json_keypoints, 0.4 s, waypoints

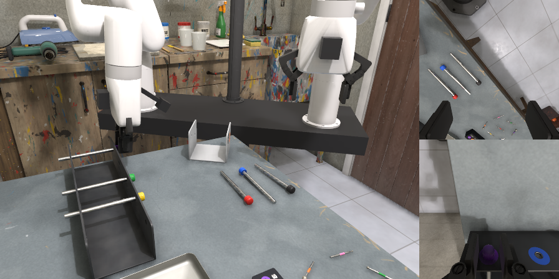R 520 -175 72, 7 -8 -99, 79 62 0, 28. L 477 246 200, 0 0 -100, -3 100 0, 89. Camera 1122 154 389, -88 -18 -43, -21 98 1
{"right": {"points": [511.7, -165.4, 191.4, 501.1, -190.0, 72.0, 538.5, -160.6, 72.1]}, "left": {"points": [476.8, 246.3, 319.9, 475.5, 300.9, 199.9, 478.3, 191.9, 199.9]}}

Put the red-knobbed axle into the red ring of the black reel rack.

{"right": {"points": [511.8, -94.0, 210.6, 494.0, -109.6, 90.3, 542.5, -95.1, 91.9]}, "left": {"points": [464.5, 320.1, 341.4, 453.8, 373.6, 221.4, 475.9, 266.9, 221.4]}}
